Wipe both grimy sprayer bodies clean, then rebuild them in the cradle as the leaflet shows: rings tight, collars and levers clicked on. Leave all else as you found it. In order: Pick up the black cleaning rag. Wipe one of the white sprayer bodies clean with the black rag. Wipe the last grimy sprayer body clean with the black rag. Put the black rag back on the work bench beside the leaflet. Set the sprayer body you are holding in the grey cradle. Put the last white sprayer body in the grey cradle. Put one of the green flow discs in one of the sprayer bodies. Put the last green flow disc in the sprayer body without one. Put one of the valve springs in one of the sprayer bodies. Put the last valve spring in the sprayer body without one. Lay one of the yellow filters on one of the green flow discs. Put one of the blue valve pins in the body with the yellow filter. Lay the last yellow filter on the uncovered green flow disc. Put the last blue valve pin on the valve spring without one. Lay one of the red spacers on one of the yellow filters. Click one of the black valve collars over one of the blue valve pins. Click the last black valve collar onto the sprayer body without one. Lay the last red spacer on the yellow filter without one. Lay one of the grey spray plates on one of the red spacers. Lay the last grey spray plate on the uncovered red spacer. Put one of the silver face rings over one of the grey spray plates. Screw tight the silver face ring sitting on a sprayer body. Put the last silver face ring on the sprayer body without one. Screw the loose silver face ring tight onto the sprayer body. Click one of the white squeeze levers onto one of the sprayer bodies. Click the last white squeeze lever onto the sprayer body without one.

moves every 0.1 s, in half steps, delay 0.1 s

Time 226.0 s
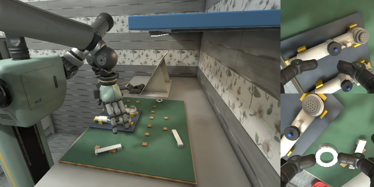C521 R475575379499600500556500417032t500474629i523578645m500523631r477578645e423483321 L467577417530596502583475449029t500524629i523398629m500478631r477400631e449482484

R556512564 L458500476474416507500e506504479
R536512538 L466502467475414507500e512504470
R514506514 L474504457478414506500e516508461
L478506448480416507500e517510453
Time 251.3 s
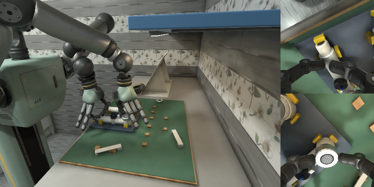C521 R486582390502600497562497422033t500473628i523601631m500523629r477600632e428480345 L455584396518598500564488576005t500512629i523398630m500489631r477399630e454484463

R498498499500592500500t500504499i500494505m500495499
R498498499500608500500t500505499i500494505m500494498r500496503
R497500501500616500500i500494504m500493498r500496503
R497500501500616500500t500506498m500492497r500496503e519526490
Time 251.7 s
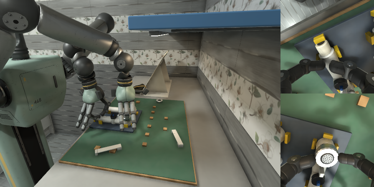C521 R486582390499600497492497400032t500474629i523594637m500524630r477594637e433486341 L455584396518598500564488576005t500512629i523398630m500490630r477399630e454484463

R496500500500616500500r500497502 Lt500500501
R496500500500616500500i500501499m500491497r500497502
R497500501499608502500i500503498
R497500501499566502500r500498501
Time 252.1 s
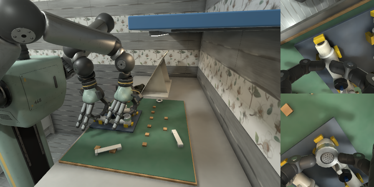C521 R485582391497600498419497442032t500474629i523585643m500523630r477590640e436492338 L455584396518598500564488576004t500512629i523398630m500490630r477399630e454485463

hold
Rr500498501 Lt500499501
Rr500497502 Lm500497504
Rt500505498i500502499m500494497
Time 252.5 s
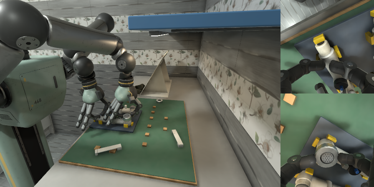C521 R485582391496600499409496459032t500474629i523586642m500523630r477587641e437493338 L455584396518598500564488576004t500512629i523398630m500490631r477399630e454484463

R498500499501494498500t500502499i500501500m500498499r500499500
R498500499501484498500t500499500m500501500r500502499
R498500499501452498500
R500500500501420498500t500498500m500501500 Lt500500499
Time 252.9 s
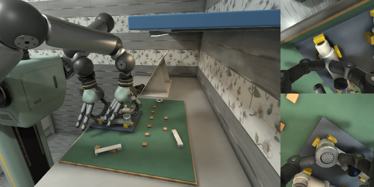C521 R485582390497600499418497443034t500473629i523585643m500524630r477588641e436492338 L455584396518598500564488576004t500511629i523398630m500490631r477399630e454484463

R499498502501406498500i500501500m500501500 Lt500500499
R498498499501402498500i500503498m500501500r500502498e482474517
R498500499501402498500i500506496r500504497 Lt500501500
R500498500501404498500i500509494r500508494
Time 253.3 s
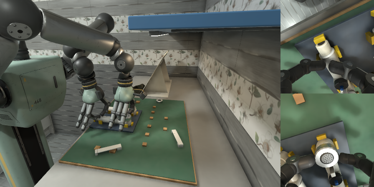C521 R485582390499600498468498405036t500472629i523586642m500525630r477588641e433488340 L455584396518598500564488576003t500511628i523398630m500490631r477399630e454485463

R500498500498406499500r500510493
R500498500498404499500
R499500502498406499500i500501499r500504497
R499500502498412499500
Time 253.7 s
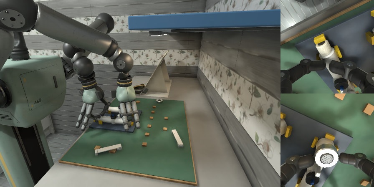C521 R486582390501600497540497408036t500472629i523594637m500525630r477595635e430483343 L455584396518598500564488576004t500512628i523398630m500490631r477399630e454485463

R498498499500446500500
R498498499500480500500r500501499
Lm500495503
hold
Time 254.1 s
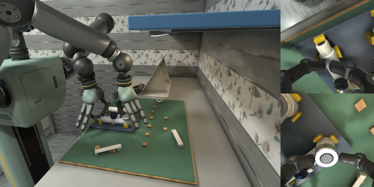C521 R486582390502600497568497427036t500472629i523594637m500525630r477594636e427480345 L455584396518598500564488576004t500512628i523398630m500490630r477399630e454485463

R500498500500502500500t500501500i500509492m500499500r500509493
R498498499500506500500m500499500 Lt500500501m500496504
R497500501500512500500t500503499i500506495m500497499r500507494 Lm500496504
R497500501500518500500t500504499i500497502m500495499r500501499
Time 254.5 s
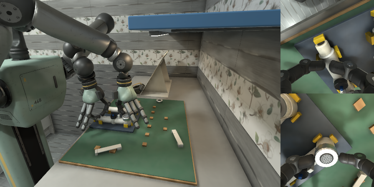C521 R486582391502600497565497424035t500472629i523601630m500524630r477599632e428481345 L455584396518598500564488576004t500512628i523398630m500490630r477399630e454485463

R500500500500530500500r500498502
R498500499500562500500t500503499i500494504m500496499r500497502 Lm500496504
R498500499500592500500t500504499i500496503m500495498r500498502
R498500499500608500500t500505499i500496503m500494498r500497502e520522489 Lt500500501
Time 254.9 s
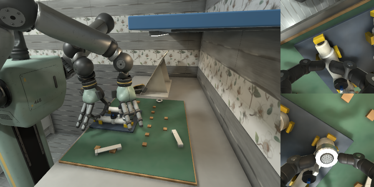C521 R486582391501600497534496406033t500473629i523596634m500523630r477596635e429482344 L455584396518598500564488576004t500512629i523398630m500490630r477399630e454485463

R498500499500614500500i500496503m500493498r500494504
R496500498500618500500t500506498i500494504m500492497r500493505
R496500498500616500500i500494504r500493504
R498500499500616500500i500494504m500491496r500493504
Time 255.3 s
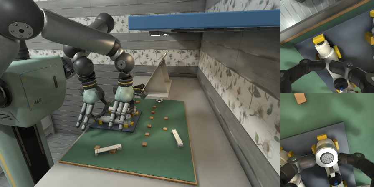C521 R485582391498600498441497419032t500474629i523590638m500523630r477589639e435489339 L455584397518598500564488576004t500511629i523398630m500490630r477399630e454484463

R497500501499606502500i500494504
R497500501499568502500i500494504r500494503
R497500501500522500500i500493504r500494503
hold
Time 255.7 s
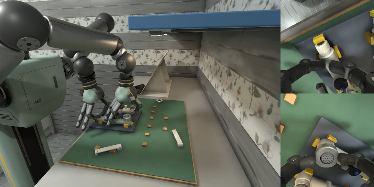C521 R485582391496600499409496459032t500474629i523584642m500523630r477583643e437493337 L455584397518598500564488576004t500511629i523398630m500490630r477399630e454484463

Ri500496502r500496502
Rt500505498m500493497r500498501
R497500501500494500500t500502499i500501500m500498499r500501500 Lm500496504
R498500499500482500500t500499500i500502499m500501500r500502499
R498500499501452498500e492484510 Lm500496505
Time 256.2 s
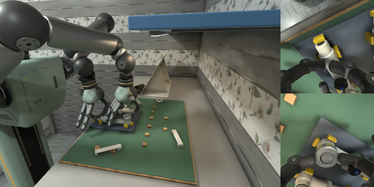C521 R485582391497600499411496456032t500474629i523580644m500523630r477580644e437493337 L455584397518598500564488576004t500512629i523398630m500490630r477399630e454484463

R498500499501422498500t500498500m500501500
R498498499501406498500m500502500
R498500499501402498500
R500500500501402498500i500504498r500504498
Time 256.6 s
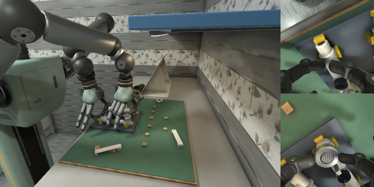C521 R485582390498600498451497413035t500472629i523581644m500525630r477581644e434488340 L455584396518598500564488576004t500512629i523398630m500490631r477399630e454484463

R500498500501404498500 Lm500496504
R500498500500406500500 Lt500501501
R500498500498404499500i500510494r500510494
R499498502498406499500t500501500i500510493r500510493
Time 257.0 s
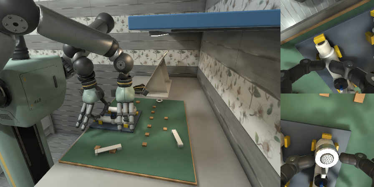C521 R486582390500600497522497402037t500472629i523585642m500526630r477585642e430483343 L455584396518598500564488576004t500512629i523398630m500490631r477399630e454484463

R499498502498412499500e481480520
R500498500500444500500i500506496r500506496
R498498499i500506496r500506496
hold
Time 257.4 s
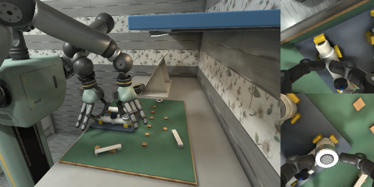C521 R486582391502600497567497426036t500472629i523595635m500526630r477594636e427480346 L455584396518598500564488576004t500512629i523398630m500490631r477399630e454484463

Lm500496503
Ri500504496m500499500r500505496
R500500500500504500500
R498500499500510500500t500502499i500502498m500497499r500502498
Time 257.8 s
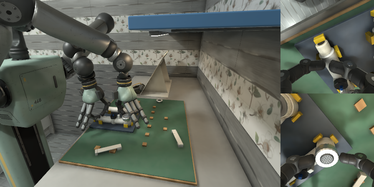C521 R486582391502600497567497426036t500472629i523599632m500525630r477602630e427480345 L455584396518598500564488576004t500512629i523398630m500490631r477399630e454484463

R498500499500518500500t500504499i500500499m500495498r500498502
R498500499500530500500i500499501r500496504
R498498499500562500500i500498502m500496499r500494505
R498498499498594499500i500498501
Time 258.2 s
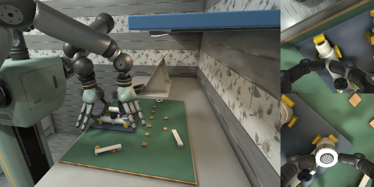C521 R486582390501600497551497414033t500473628i523596635m500523629r477599632e428481345 L455584396518598500564488576004t500512629i523398630m500490631r477399630e454484463

R498500499498610499500t500504499i500498501m500495499r500495504
R498500499500614500500t500505499i500497502m500494498r500495503
R498500499500614500500i500493504m500493498r500495503
R498500499500614500500t500506498m500492497r500495503
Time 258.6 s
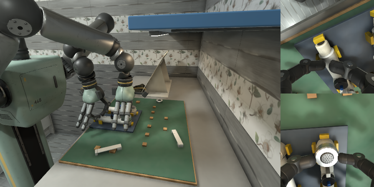C521 R485582391498600497461496408032t500474629i523592637m500523630r477591638e434488341 L455584396518598500564488576004t500512629i523398630m500490631r477399630e454484463

R498502499500616500500i500493504r500493504e519526486
R497502501500610500500i500493504r500493504
R497500501500568500500i500493504r500493504
Ri500493503r500493504
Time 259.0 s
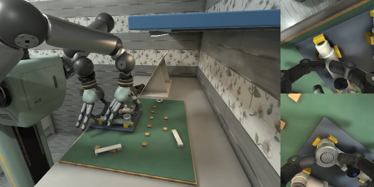C521 R485582391497600499411497455032t500474629i523585642m500523630r477585641e437492338 L455584396518598500564488576004t500512629i523398630m500490631r477399630e454484463

Ri500494503r500494503
hold
R498500499t500503499i500499501m500495499
R498500499500494500500t500501500i500501499m500498500r500501499
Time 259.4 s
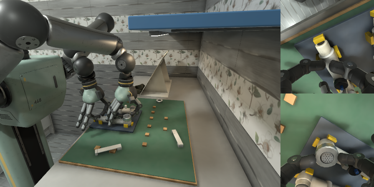C521 R485582391497600499409497459032t500474629i523578645m500523630r477579645e437493337 L455584396518598500564488576004t500512629i523398630m500490631r477399630e454484463

R498500499500484500500t500499500i500502499m500501500r500502499
R498500499501452498500
R498500499501420498500t500499500
R497500501501406498500t500499500m500501500r500501500
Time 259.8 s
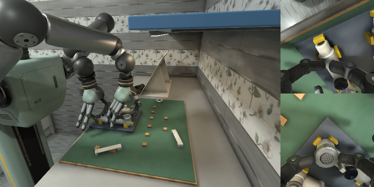C521 R485582390498600498423497436034t500473629i523580644m500524630r477580644e436491338 L455584396518598500564488576004t500512629i523398630m500490631r477399630e454484463

R498500499501404498500m500501500
R498500499500404500500t500499500
R500498500500404500500e482476518
R500498500501404498500 Lt500501501
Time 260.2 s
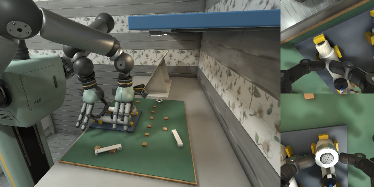C521 R486583390500600497495497400036t500472629i523580644m500525630r477581644e432485341 L455584396518598500564488576004t500512629i523398630m500490631r477399630e454484463

R497498501501406498500
R500498500498404499500
R500498500498412499500i500504498r500504498
R499500502498444499500i500508496m500501500r500508495
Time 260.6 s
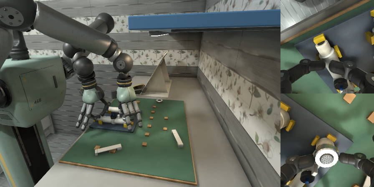C521 R486582390502600497561497421036t500472629i523581644m500525630r477582644e428481345 L455584396518598500564488576004t500512629i523398630m500490631r477399630e454484463

R498500499500480500500t500501500r500507496
R498500499i500505497
hold
hold
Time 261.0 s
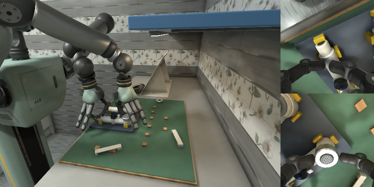C521 R486583391502600498568497427037t500472629i523588640m500526630r477589640e428480345 L455584396518598500564488576004t500512629i523398630m500490631r477399630e454484463

R498498499500506500500i500515489m500498500r500514490
R498498499500512500500
R500500500500518500500t500503499i500510493m500497499r500509493
R500500500500530500500t500505499i500497502m500495498r500500499
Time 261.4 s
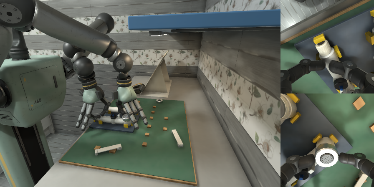C521 R486583390502600497561497421035t500472629i523602630m500524630r477600631e428481345 L455584396518598500564488576004t500512629i523398630m500490631r477399630e454484463

R498498499498562499500i500494505m500495498r500495504
R498498499498594499500t500503499m500497499
R498500499500608500500t500504499i500499501m500495499
R498500499500614500500i500499500m500494498r500499500
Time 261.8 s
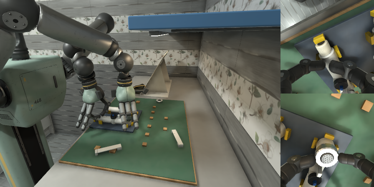C521 R486582391500600496515496401033t500474629i523594637m500524630r477594637e430483343 L455584396518598500564488576004t500512629i523398630m500490631r477399630e454484463

R498500499500618500500t500505498i500499501m500493497r500499501
R496500500500616500500t500506498i500498501m500492497r500499501e519526486
R496500500500614500500i500494504r500499500
R497500501500608500500i500495503r500499501
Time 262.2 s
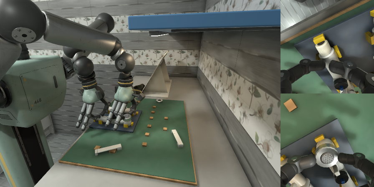C521 R485582390498600497433497426032t500474629i523592638m500524630r477591639e435489340 L455584396518598500564488576004t500512629i523398630m500490631r477399630e454484463

R497500501500568500500i500494503
R497500501500524500500i500495503r500496502
Ri500495503r500497502
Ri500495503
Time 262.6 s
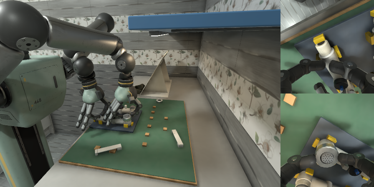C521 R485582391497600499409497459032t500474629i523584642m500524630r477587641e437493337 L455584396518598500564488576004t500512629i523398630m500490630r477399630e454484463

Ri500497501r500497502
Rr500499501
Ri500499500
Rt500504499i500498501m500494498
R498500499500494500500t500501499i500499500m500498499
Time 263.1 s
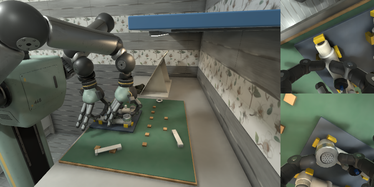C521 R485582391497600499409496459032t500474629i523580644m500524630r477586642e437493337 L455584396518598500564488576004t500512629i523398630m500490630r477399630e454484463

R498500499500482500500t500499500i500501500m500501500 Lt500501500
R498500499501452498500i500501500
R498500499501420498500t500499500i500501500m500501500
R498500499501408498500t500499500m500501500e486476514
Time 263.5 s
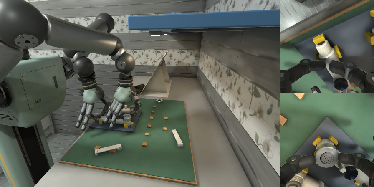C521 R485583390498600498429497430034t500473629i523581644m500524630r477586642e436491338 L455584396518598500564488576004t500512628i523398630m500490630r477399630e454485463

R500500500501404498500m500501500
R499498502501404498500
R500498500500404500500
R498498499500404500500i500507496m500501500r500505497
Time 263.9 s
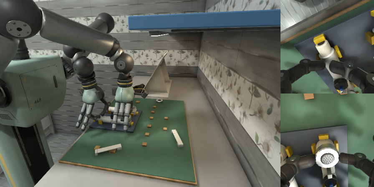C521 R486583390500600497495497400036t500472629i523581644m500525630r477586642e432486341 L455584396518598500564488576005t500512628i523398630m500490630r477399630e454484463

R499498502500406500500i500511493 Lt500500501
R500498500499404497500i500510494r500505497
R500500500499408497500i500507495r500507495
R497500501498444499500i500507495r500508494
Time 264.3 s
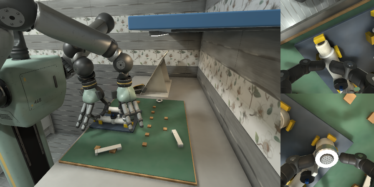C521 R486583390502600497561497421037t500472629i523591638m500526630r477591638e428481344 L455584396518598500564488576004t500512629i523398630m500490631r477399630e454484463

Rt500501500r500505496 Lm500497504
R500498500r500504497
Ri500501499
Ri500507495m500499500r500507494
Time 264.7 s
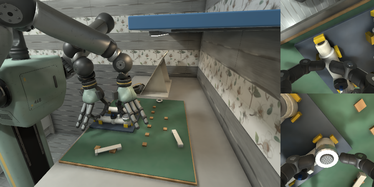C521 R486583390502600497568496426037t500472629i523596634m500526630r477596635e428481345 L455584396518598500564488576004t500512629i523398630m500490631r477399630e454484463

R498500499500506500500
R498498499500510500500t500503499i500504497m500497499r500504497
R498498499500518500500t500505498i500496504m500494498r500499501
R500498500500530500500t500506498i500494505m500492497r500494505
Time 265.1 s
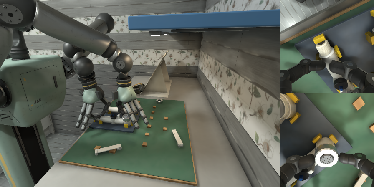C521 R486583390502600497564496423034t500472629i523602630m500524630r477601631e428481345 L455584396518598500564488576004t500512629i523398630m500490631r477399630e454484463

R500500500500562500500t500504498i500494505m500495498r500493505e510512497
R498500499500592500500t500505498i500494505m500494498r500493506 Lt500499500
R498498499500610500500t500506498i500494505m500493498r500493505
R498498499500612500500i500493505r500493504
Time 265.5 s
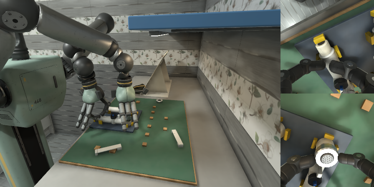C521 R485583390500600496504496400033t500473629i523594637m500523630r477593637e431485343 L455584396518598500564488576004t500512629i523398630m500490631r477399630e454484463

R498500499500616500500i500496503m500492497r500493504
R497500501500618500500t500506498i500497502m500491496r500494504
R497500501500618500500r500493504
R497500501500608500500
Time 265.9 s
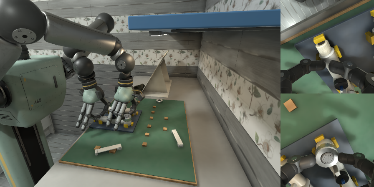C521 R485583391497600498425497434032t500474629i523589640m500524630r477585642e436491338 L455584396518598500564488576003t500511629i523398630m500490631r477399630e454484463

R497500501500566500500r500498501
R497500501500524500500i500499501r500498501 Lm500496503
R497500501
hold
